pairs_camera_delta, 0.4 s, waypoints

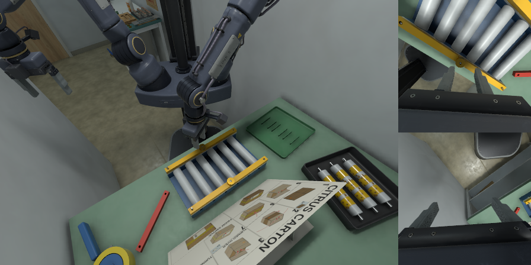R -489 -135 587, 10 62 78, 100 -5 -8, 110. L 1 30 658, 9 63 77, -45 71 -53, 40. Base. Camera 1454, -9 -62 -78

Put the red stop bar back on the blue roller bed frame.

R: position x=+0 y=+0 z=+0 | L: position x=-44 y=+25 z=-53 rotation rx=-1.8 ry=-18.0 rz=-18.5 | base forward=+0 left=+0 turn_left=+0.0
